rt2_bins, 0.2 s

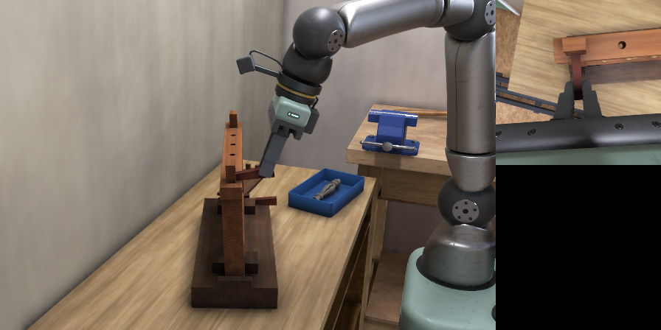R 373 342 247, 29 11 -95, 33 -95 -1, 11. Base. Camera 135 1178 568, 29 -89 -34, -95 -31 2

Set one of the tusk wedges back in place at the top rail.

0 127 127 122 139 97 127 255 128 128 128
